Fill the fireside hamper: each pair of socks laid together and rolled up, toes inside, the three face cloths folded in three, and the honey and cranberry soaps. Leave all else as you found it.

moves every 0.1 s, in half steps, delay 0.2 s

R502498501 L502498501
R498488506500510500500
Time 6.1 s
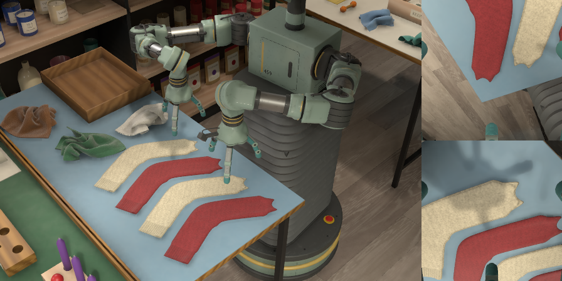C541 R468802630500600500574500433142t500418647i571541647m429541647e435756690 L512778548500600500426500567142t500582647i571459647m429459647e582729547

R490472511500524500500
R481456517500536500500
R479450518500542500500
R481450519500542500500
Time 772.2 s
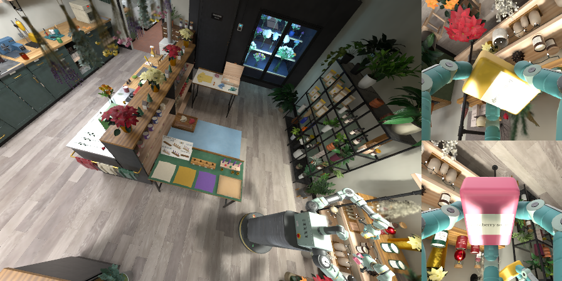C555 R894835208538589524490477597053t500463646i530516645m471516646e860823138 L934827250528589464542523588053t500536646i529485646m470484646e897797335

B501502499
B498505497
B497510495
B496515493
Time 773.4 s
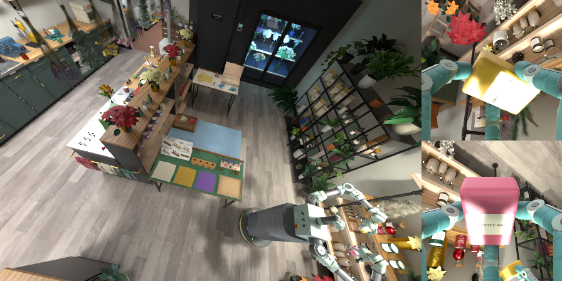C555 R892834222540589522496477597053t500463646i530516645m471516646e854823155 L934827262525589462547522585053t500536646i529485646m470484646e904797349

B485555475
Rt501516495m507493497 B484558473
B483561472
B482564470
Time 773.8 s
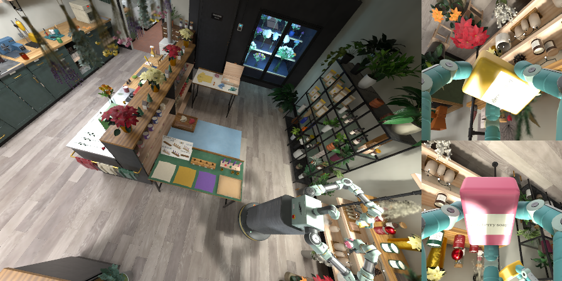C555 R888834237541589520503477597053t500463646i530516645m471516646e846823173 L933827274523589461553522582053t500536646i529485646m470484646e909797364

B481566469
B481568468
B481570468
B481572467
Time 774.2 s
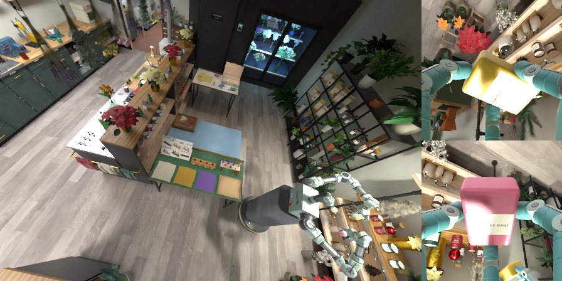C555 R885834257543589516511477597053t500463646i530516645m471516646e837823197 L933827290519589459560522577053t500536646i529485646m470484646e916797381

B481573466
B480573466
B480574466
B480574466
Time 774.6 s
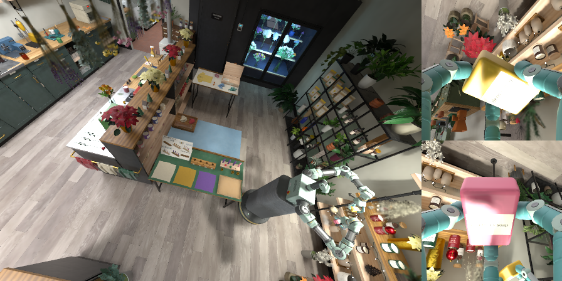C555 R884834280544589512520477595053t500463646i530516645m471516646e831823224 L934827308516589457567522571053t500536646i529485646m470484646e926797400

B480574466
B480573466
B480572467
B481570467
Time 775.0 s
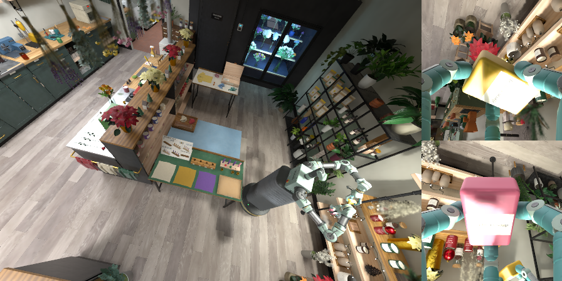C555 R884834303545589507529477593053t500463646i530516645m471516646e826823253 L938827326511589456573522564053t500536646i529485646m470484646e939797418

B481569468
B482567469
B482565470
B483561471
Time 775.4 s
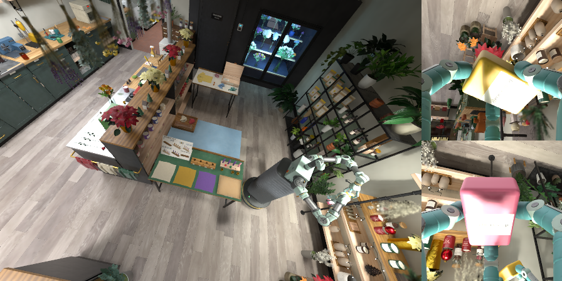C555 R887834326545589503538478590053t500463646i530516645m471516646e824823281 L943827344507589455579523557053t500536646i529485646m470484646e952797435

B484559473
B485555474
B485552476
B486548477
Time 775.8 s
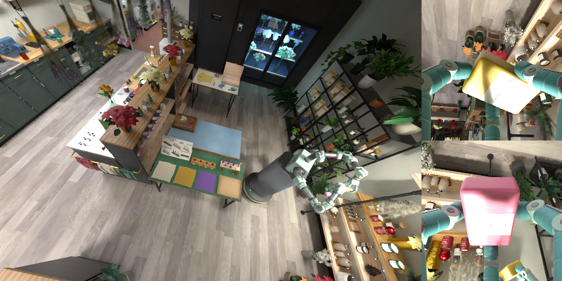C555 R892834345545589499545478586053t500463646i530516645m471516646e825823305 L948827358503589455583523550053t500536646i529485646m470484646e965797448

B487545480
B489540481
B490536483
B491531485
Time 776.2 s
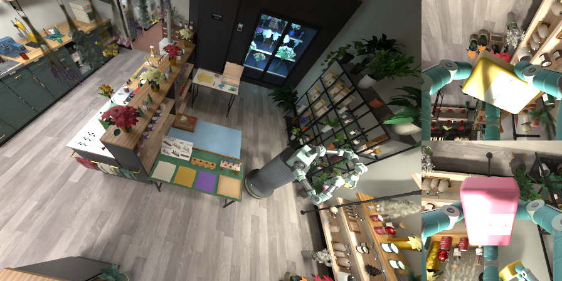C555 R896834360545589496551478583053t500463646i530516645m471516646e827823325 L954827370500589455587523545053t500536646i529485646m470484646e976797458

B492526488
B494521490
B495517492
B496512495
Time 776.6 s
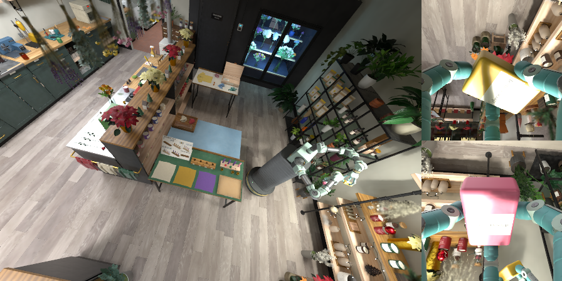C555 R900834370545589494555478581053t500463646i530516645m471516646e829823337 L958827377498589455588523541053t500536646i529485646m470484646e984797464

B498506497
B499502499
B496502498
B491503496
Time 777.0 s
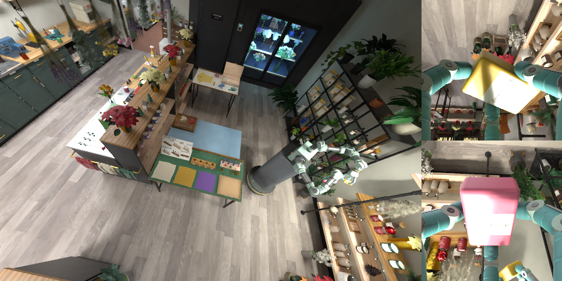C555 R901834374545589494556478580053t500463646i530516645m471516646e830823342 L959827380497589455589523539053t500536646i529485646m470484646e987797467

B486505492
B481507489
B475510487
B470512484
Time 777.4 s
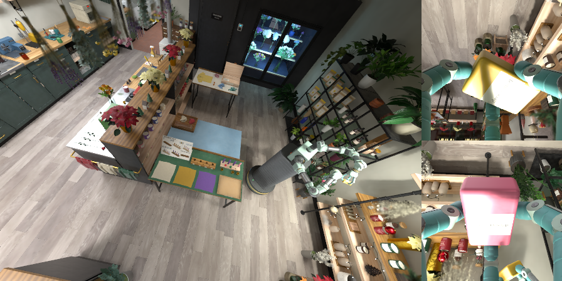C555 R899835375545589494557477579053t500463646i529516645m471516646e828823346 L957828380497589455590522538053t500536646i529485646m470484646e986797469

B466513482
B462515479
B458516477
B453518475
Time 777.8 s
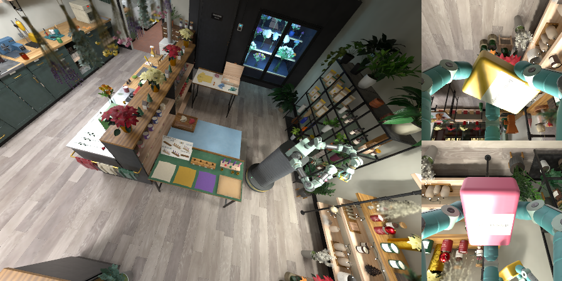C555 R891834387544589491560478577053t500463646i529516645m471516646e819823360 L949827389495589455591522534053t500536646i529485646m470484646e983797476

Rt501516495i487486494m508494497 B449520473
B446522471
B443523468
B439524467
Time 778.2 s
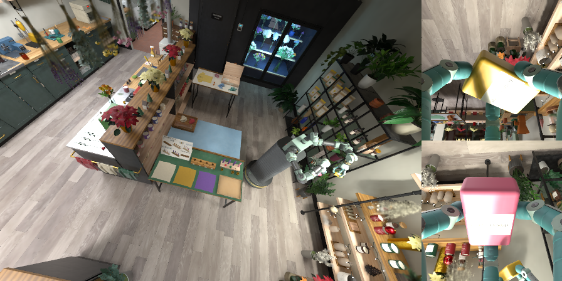C555 R880835403544589488565477572053t500463646i530516645m471516646e806823382 L938828402492589456593522528053t500536646i529485646m470484646e977797486

B436526466
B434527465
B432528463
B430528462
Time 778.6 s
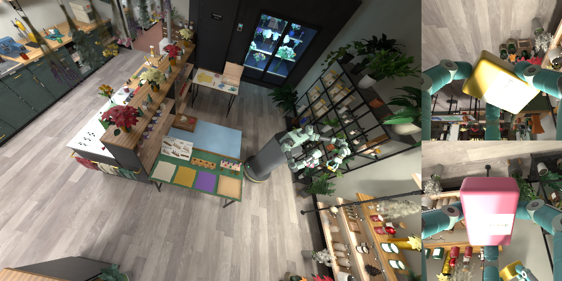C555 R867834428543589484572477566053t500463646i530515645m471516645e791823414 L925827422488589456596522519053t500536646i529485646m470484646e972797501

B429529461
B428530461
B427530460
B427530460
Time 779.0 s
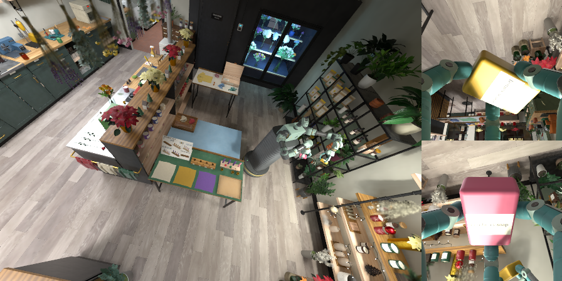C555 R855834458541589480578477558053t500463646i530515645m471516645e778823452 L911827445483589458597522509053t500536646i529485646m470484646e967797519

B427530460
B427530460
B427530461
B429529461
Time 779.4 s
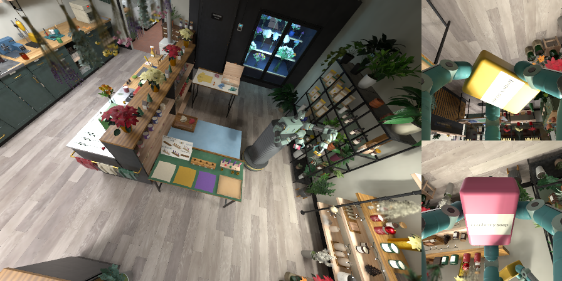C555 R845834491538589475585477548053t500463646i530515645m471516645e769823493 L900827471479589460597522498053t500536646i529485646m470484646e964797539

B430529462
B432528463
B434527464
Ri486487495m507493498 B436526465
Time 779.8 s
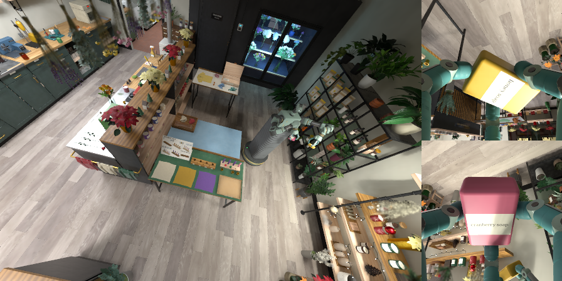C555 R840834523535589471589477539053t500463646i530515645m471516645e764823534 L893827498474589463597522487053t500536646i529485646m470484646e963797558

B439525467
B442523469
B446521471
B449520472
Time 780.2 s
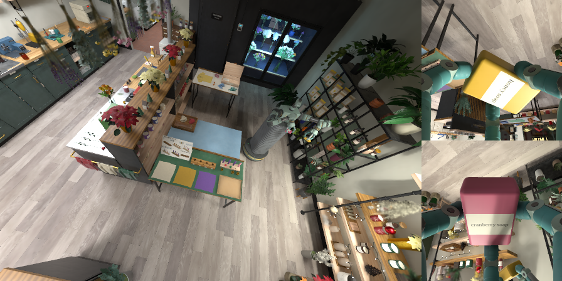C555 R839834553532589468593477529053t500463646i530515646m471516646e764823572 L888827523471589465595522477053t500536646i529485646m470484646e964797575

B453519474
B456517476
B461515479
B465513482
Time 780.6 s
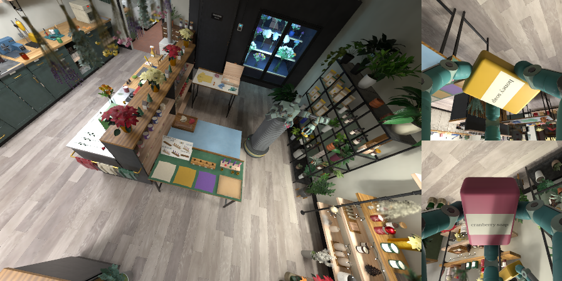C555 R840834577529589465595477522053t500463646i530516646m471516646e767823601 L887827543468589468593522470053t500536646i529485646m470484646e966798589

B470512484
B475510487
B481508489
B485505492
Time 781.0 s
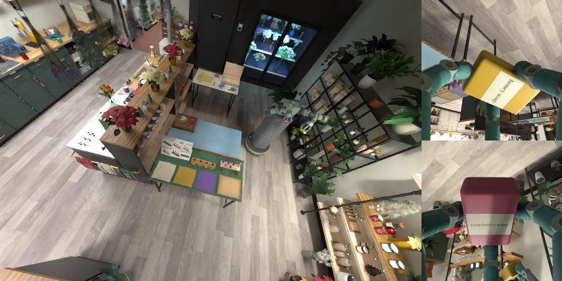C555 R842834594527589464596478517053t500463646i530516646m471516646e770823622 L887827557466589470591522465053t500536646i529485646m470484646e968798598

B490503495
B495502498
hold
hold
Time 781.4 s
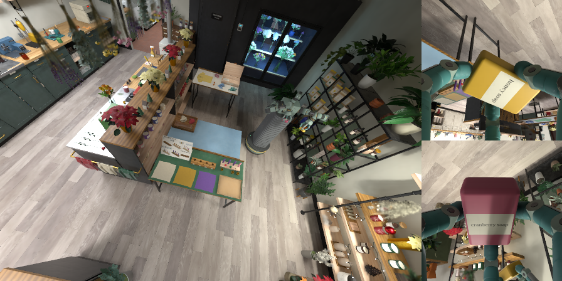C555 R843834600526589463596478514053t500463646i529516646m471516646e772823631 L887827563465589471590523462053t500536646i529485646m470484646e969798602

hold
hold
Lt499484495i491507497m516514493
hold
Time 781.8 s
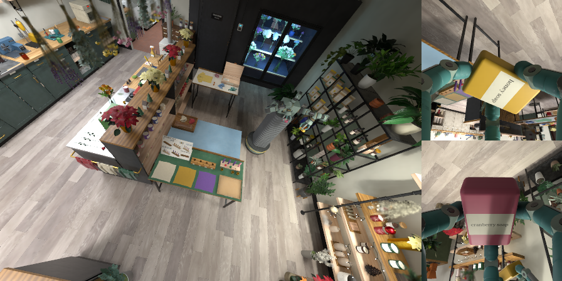C555 R842835600526589463596477514053t500463646i529516646m471516646e772823631 L887827562465589471590522462053t500536646i529485646m470484646e970797602

hold
hold
hold
hold
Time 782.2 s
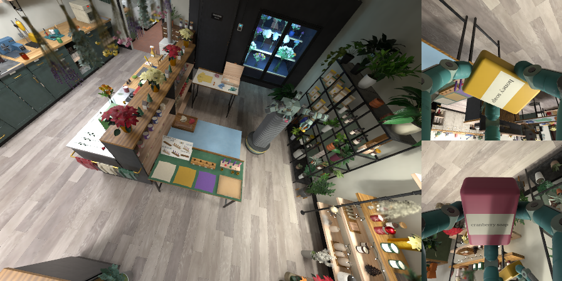C555 R843834601526589463596478514053t500463646i529516646m471516646e772823631 L887827563465589471590522462053t500536646i529485646m470484646e970797603

hold
B500499500
B501496498
B502490495
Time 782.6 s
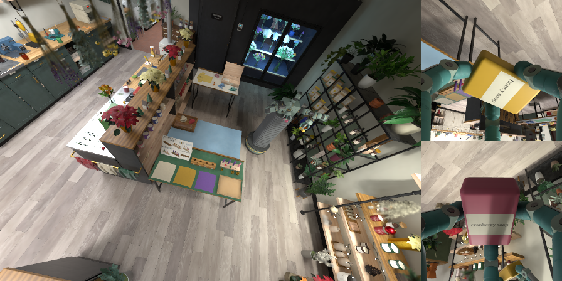C555 R843834601526589463596477514053t500463646i529516646m471516646e772823631 L887827563465589471590522462053t500536646i529485646m470484646e970797603

B503483491
B504476489
B505470486
B506464483
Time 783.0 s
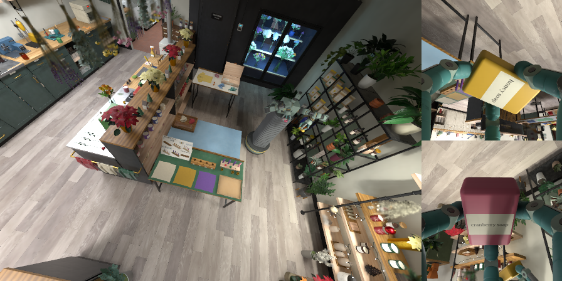C555 R840834601525589463597478513053t500463646i529516646m471516646e767823633 L883827563464589471589523461053t500536646i529485646m470484646e965797602

B506459480
Rt501515495i486487493 B507454477
B508450475
B509445473
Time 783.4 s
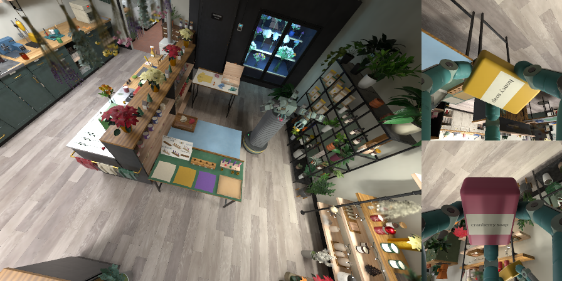C555 R819834604524589462597478508053t500463646i529516646m471516646e750823639 L861827563464589473587523457053t500536646i529485646m470484646e946797598

B509441472
B509438470
B509435468
B510432467
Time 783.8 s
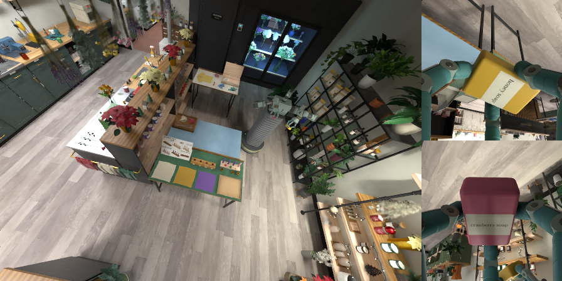C555 R795834609521589460597478502053t500463646i529515646m471515646e724823650 L834827566462589475584523451053t500536646i529485646m470484646e917797595

B510431466
B511430466
B510430465
B511429466
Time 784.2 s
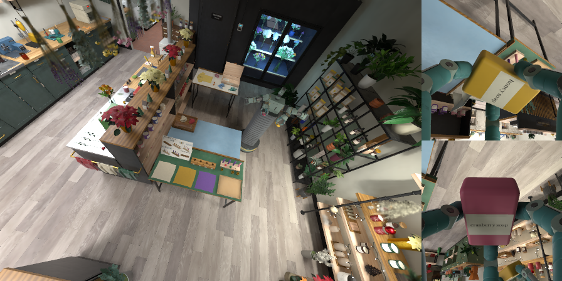C555 R755834621517589458597478492053t500463646i529515646m471515646e693823666 L789827574460589479579523443053t500536646i529485646m470484646e879797594

B510430466
B510432467
B509434467
B510436469
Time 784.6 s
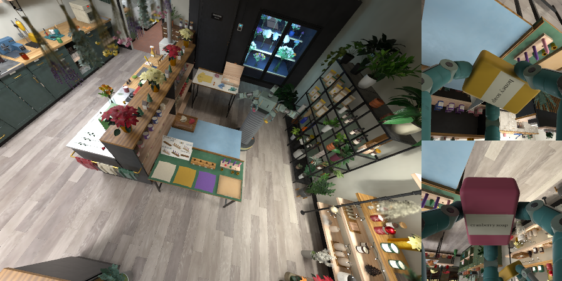C555 R719834635513589457596477483053t500463646i529515646m471515646e661823687 L748827585458589483573522436053t500536646i529485646m470484646e840797596

B510439471
B509443472
B508447474
Lt499484495i490506497 B507451476
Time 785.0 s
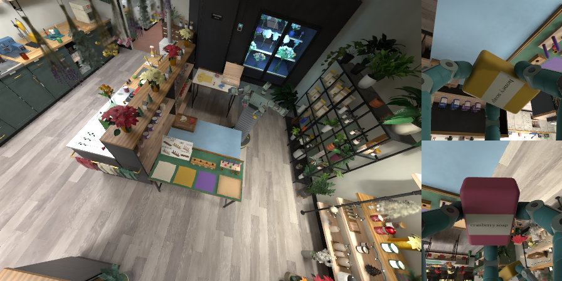C555 R687834652509589456594477474053t500463646i529515646m471515646e635823708 L712827600457589487567522429053t500536646i529485646m470484646e805797602

B507456479
B506462481
B505468484
B504474487
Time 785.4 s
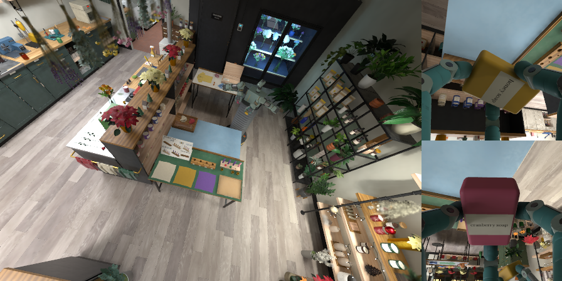C555 R663834667506589455592477468053t500463646i529515646m471515646e615823726 L685827613456589490562522425053t500536646i529485646m470484646e778797609

B504480490
B503486493
B501492497
B501496498
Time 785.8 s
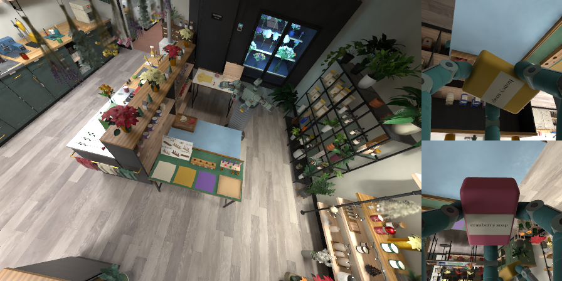C555 R651834676504589455590477464053t500463646i529515646m471515646e605823737 L670827621456589492559522422053t500536646i529484646m470484646e763797613

B505496497
B510493493
Rt501515496i487486494m508495498 B515489490
B521484486
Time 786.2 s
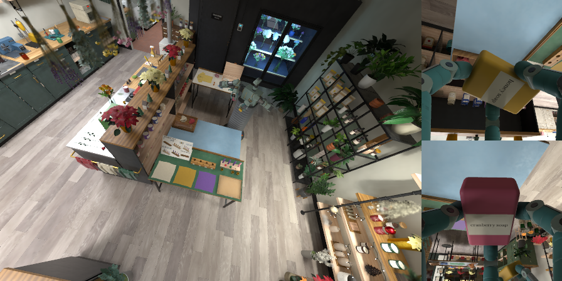C555 R649834678504589455590478463053t500463646i529515646m471515646e603823739 L667827623455589492558523422053t500536646i529484646m470484646e759797614

B526479482
B531475479
B535472476
B539469473
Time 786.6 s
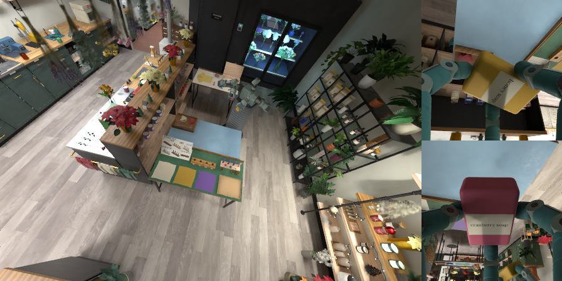C555 R637834678502589455589478460053t500463646i529515646m471516646e593823743 L654827623455589494555523420053t500536646i529484646m470484646e744798611

B542466470
B545463468
B548460466
B550458464
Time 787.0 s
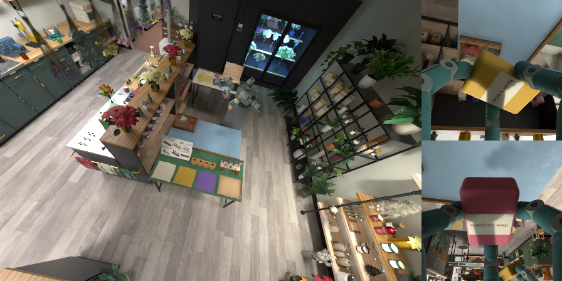C555 R613834683499589455585478453053t500463646i529515646m471516646e574823750 L625827626455589498549523416053t500536646i529484646m470484646e715797608

B552457463
B553456462
B554455461
B555454461
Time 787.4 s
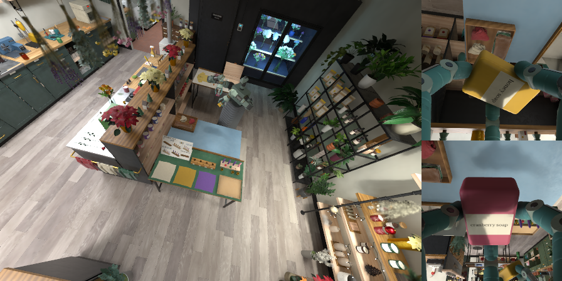C555 R582834691494589455580478445053t500463646i529515646m471516646e551823762 L588827634455589502540523411053t500536646i529484646m470484646e676797606

B555455462
B553456463
B552457463
B550458464
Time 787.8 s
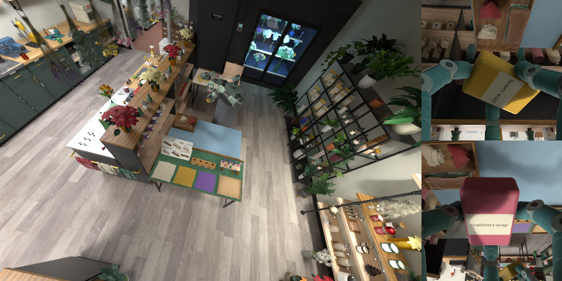C555 R549834704489589456574478436053t500463646i529515646m471516646e526823778 L549827646455589507530523407053t500536646i529484646m470484646e634797609

B548461466
B545463468
B542466470
B538469473
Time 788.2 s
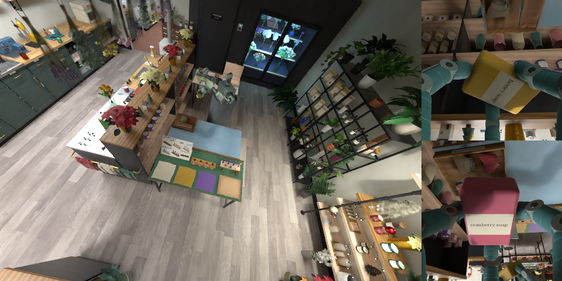C555 R520835720485589457567477429053t500463646i529515646m471516646e505823795 L514827662456589512520522405053t500536646i529484646m470484646e595797616

B534473476
B530476479
B525480482
B520484486
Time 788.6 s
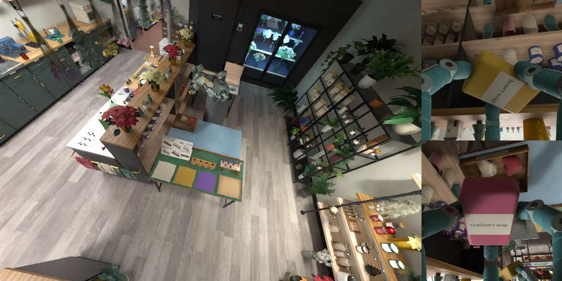C555 R499835734482589459561477424053t500463646i529515646m471516646e490823810 L488827677457589515513522403053t500536646i529484646m470484646e565797624

B515488490
B510492494
hold
hold
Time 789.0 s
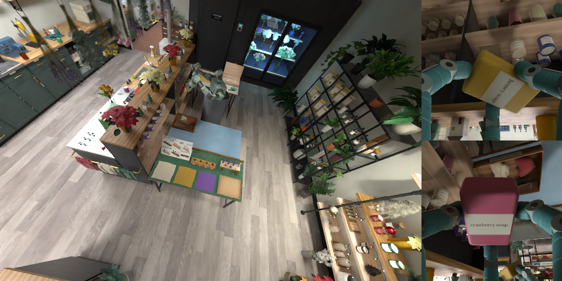C555 R488835742480589459558477421053t500463646i529515646m471516646e482823818 L475827685458589517509522403053t500536646i529484646m470484646e550797630

hold
hold
hold
hold
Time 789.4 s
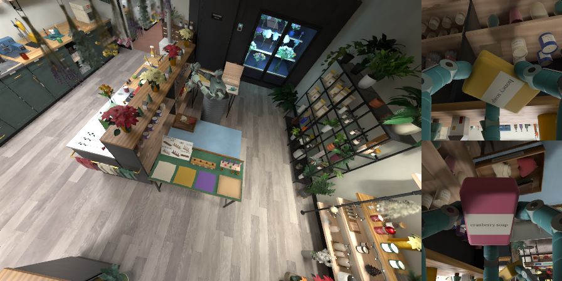C555 R487834743479589460557477421053t500463646i529515646m471516646e481823819 L474827686458589517508522403053t500536646i529484646m470484646e548797630

hold
hold
hold
hold
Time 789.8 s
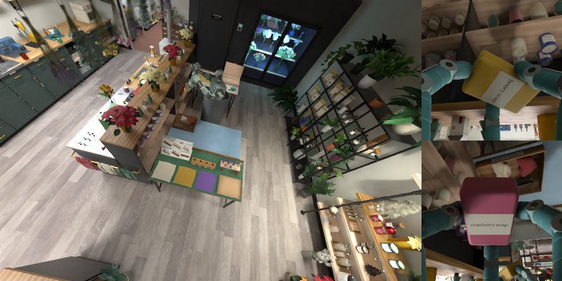C555 R487834742480589460557477421053t500463646i529515646m471516646e481823819 L474827686458589517508522403053t500536646i529484646m470484646e548797631

hold
hold
B503501501
B511502502
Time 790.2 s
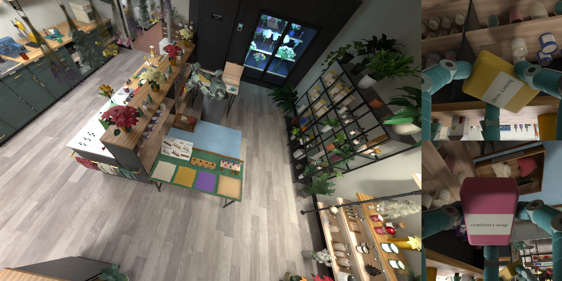C555 R487834743479589460557478421053t500463646i529515646m471516646e481823819 L474827686458589517508522403053t500536646i529484646m470484646e548797630

B522505504
B532507506
Rt501516496m507494498 B537508508
B535507508
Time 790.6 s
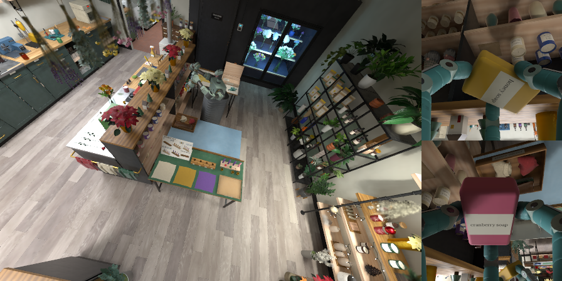C555 R485834741479589459558478422053t500463646i529515646m471516646e477823817 L472826684457589516509522403053t500536646i529484646m470484646e544798628

B526506506
B513503503
hold
hold
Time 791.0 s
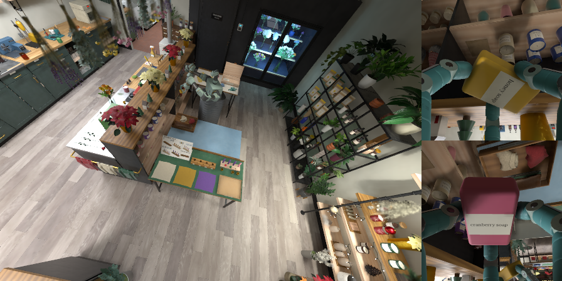C555 R470835730481589459559477422053t500463646i529515646m471516646e463823807 L458829673458589516511523403053t500536646i529484646m470484646e535798620

hold
hold
hold
hold
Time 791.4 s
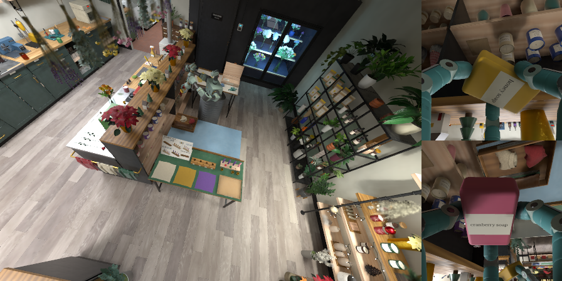C555 R474833731480589459560478423053t500463646i529515646m471516646e463822807 L462826674457589516511522403053t500536646i529484646m470484646e535797619

hold
hold
hold
hold
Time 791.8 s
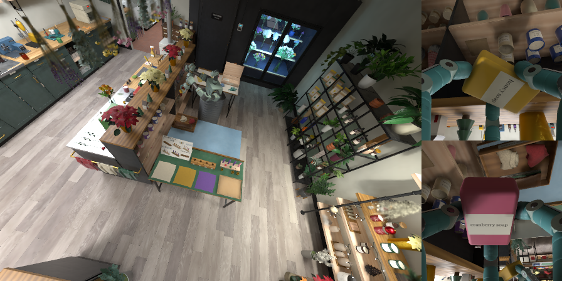C555 R469835729481589459559477423053t500463646i529515646m471516646e463823807 L458828672458589516511523403053t500536646i529484646m470484646e534798620

hold
R500500500 L500500500
R496508498e500512500 L496510498e494512502
R499518498e500522500 L499520498e495522503
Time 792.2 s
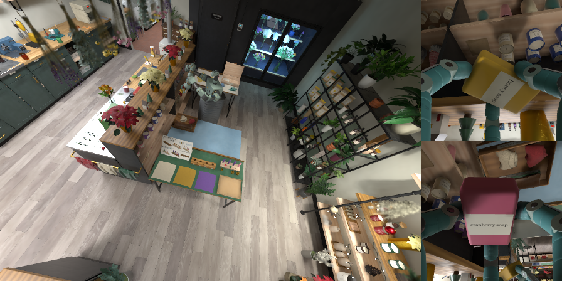C555 R472834730480589459560478423053t500463646i529515646m471516646e463823807 L460827673457589516511522403053t500536646i529484646m470484646e535797620

R503530501e500536500 L502532499e497536502
R506542501e500548500 L506540501e497546502
R506550501e498556501 L507550503e496554501
R506556501e498560501 L507554503e494558499
